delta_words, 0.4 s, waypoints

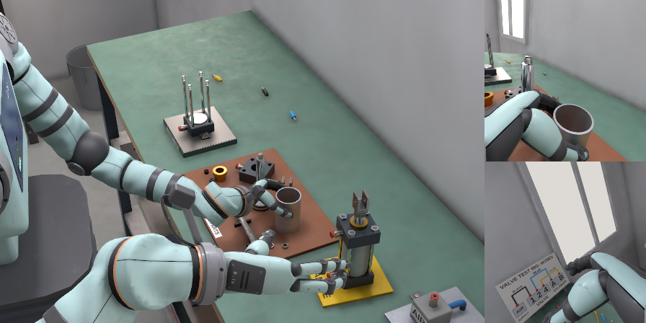R 57 575 551, 56 39 73, 80 -4 -59, 81, tips 13 -10 103, 18 89 104, 3 90 105. L 73 990 1094, 82 57 1, 1 0 -100, 51, tips 13 -7 105, 18 -70 105, 4 -71 105. Base. Camera 1066, -2 62 78, 100 3 0

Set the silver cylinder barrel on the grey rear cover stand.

R right 0 tipaway 0 L right 0 close 18t502467493i499522497m500513498 B500500500
